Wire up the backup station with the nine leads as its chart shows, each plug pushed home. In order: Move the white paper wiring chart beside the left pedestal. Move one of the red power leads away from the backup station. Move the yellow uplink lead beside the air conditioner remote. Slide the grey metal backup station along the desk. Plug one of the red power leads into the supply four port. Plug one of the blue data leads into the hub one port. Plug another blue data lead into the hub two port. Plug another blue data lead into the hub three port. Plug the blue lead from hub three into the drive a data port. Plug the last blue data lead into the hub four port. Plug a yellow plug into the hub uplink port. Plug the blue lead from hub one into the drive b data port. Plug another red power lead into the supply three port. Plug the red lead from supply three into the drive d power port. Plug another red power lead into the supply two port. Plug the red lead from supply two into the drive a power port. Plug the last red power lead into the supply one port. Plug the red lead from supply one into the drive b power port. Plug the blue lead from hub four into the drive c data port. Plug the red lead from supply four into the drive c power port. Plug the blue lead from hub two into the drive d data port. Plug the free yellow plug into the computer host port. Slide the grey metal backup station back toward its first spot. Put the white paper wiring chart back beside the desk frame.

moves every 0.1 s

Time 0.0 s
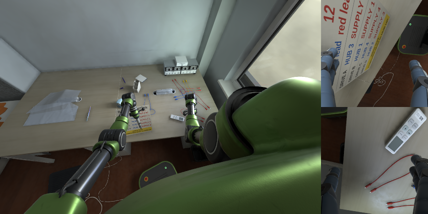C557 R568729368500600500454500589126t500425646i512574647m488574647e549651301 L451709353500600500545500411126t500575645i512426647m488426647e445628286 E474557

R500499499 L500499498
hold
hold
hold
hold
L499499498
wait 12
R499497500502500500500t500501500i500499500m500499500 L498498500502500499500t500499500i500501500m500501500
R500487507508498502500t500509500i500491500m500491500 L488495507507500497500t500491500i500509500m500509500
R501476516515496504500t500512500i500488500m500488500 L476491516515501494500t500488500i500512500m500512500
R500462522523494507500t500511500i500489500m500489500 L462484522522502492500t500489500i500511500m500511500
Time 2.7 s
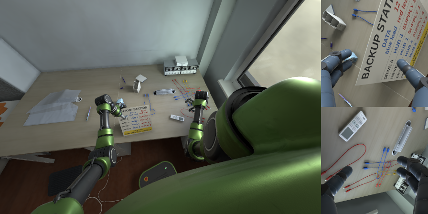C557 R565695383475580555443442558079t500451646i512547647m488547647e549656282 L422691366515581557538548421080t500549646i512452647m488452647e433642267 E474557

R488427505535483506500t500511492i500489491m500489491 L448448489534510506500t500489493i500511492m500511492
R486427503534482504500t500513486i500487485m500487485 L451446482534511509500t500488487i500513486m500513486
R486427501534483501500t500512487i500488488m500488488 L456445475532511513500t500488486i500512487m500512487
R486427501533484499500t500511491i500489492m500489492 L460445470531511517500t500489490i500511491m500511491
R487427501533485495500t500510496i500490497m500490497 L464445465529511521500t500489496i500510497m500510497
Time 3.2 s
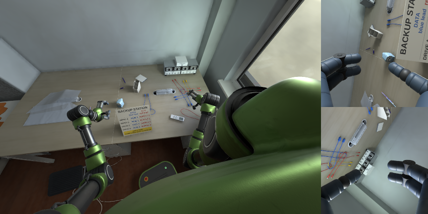C557 R559661385455543578437423506041t500470630i512528631m488528631e546657269 L401666357516547587513586451042t500531630i512472631m488471631e430651248 E474557

R488427503533486492500t500509499i500494499m500494499 L467446461528511524500t500490499i500506499m500506499
R489427504534488489500t500506500i500495500m500495500 L469448459525510528500t500494500i500505500m500505500
R489427506533491487500t500502499i500499499m500499499 L470450458523508531500t500498499i500502500m500502500
R488428508533493484500t500505497i500495498m500495498 L470452459520506534500t500495497i500505498m500505498
R487428510532495481500t500502499i500499500m500499500 L469455460518504536500t500498499i500501500m500501500
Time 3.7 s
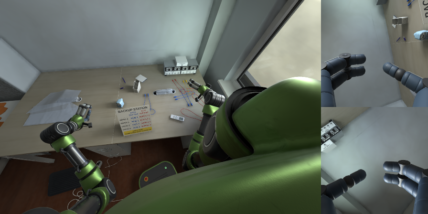C556 R553628389446512584426446460025t500479628i512521629m488521629e544657266 L387642339514521597465592485026t500521628i512479630m488479630e435655232 E474557

R486429512531497479500t500505498i500497499m500497499 L466457462514501537500t500495498i500503499m500503499
R484430513530499478500t500498501i500501501m500501501 L464458463512497538500t500500501i500500501m500500501
R481433513529501478500t500501500i500498500m500498500 L461458464510494538500t500497499i500503499m500503499
R479438511527502479500t500498502i500500501m500500501 L459457464508491538500t500502502i500500501m500500501
R479445508523502482500 L458454464507488537500
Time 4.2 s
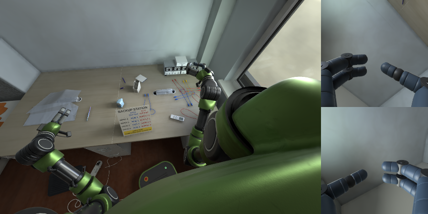C557 R545597394446493584416495446024t500479629i512520630m488520630e546657273 L369623323499510600419558494022t500520629i512480630m488480630e439657225 E474557

R481455505518502486500 L459453464506486537500
R488472502512502491500 L461451463505485535500
L464449462505484534500
R499496498 L469448462505484531500
L475450463504484528500
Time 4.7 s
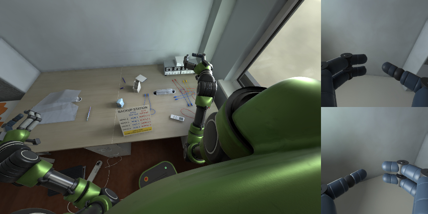C557 R540587395447487584415512448025t500479630i512520630m488520630e547657278 L352600306474497597404510475024t500521630i512480631m488480631e439657223 E474557

L482455467504486524500
R501500499 L487463473503489520500
L493477482502493513500
hold
hold
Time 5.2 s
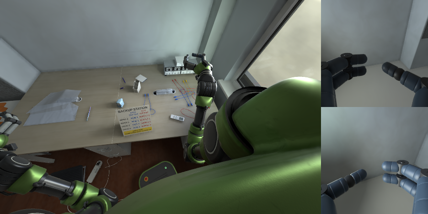C556 R540587395447487584415512448025t500479630i512520630m488520630e546657278 L347588297464487592408489463024t500521630i512480631m488480631e438657223 E474557

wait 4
R501499498 L501499498
hold
hold
R501499498
hold
hold
hold
B505498497
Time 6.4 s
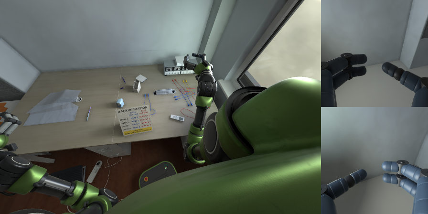C557 R541587395447487584415512448025t500479630i512520630m488520630e546657277 L347588297464487592408489463024t500521630i512480631m488480631e439657223 E474557

B513495492
B522492486
B530488481
B537484476
B544482472
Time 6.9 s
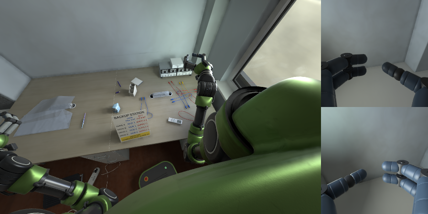C556 R541587395447486584415512448025t500479630i512520630m488520630e547657279 L347588297464487592408489463024t500521630i512480631m488480631e439657224 E474557

L502499503 B549480469
B553478467
B555477465
B555477464
B554477465
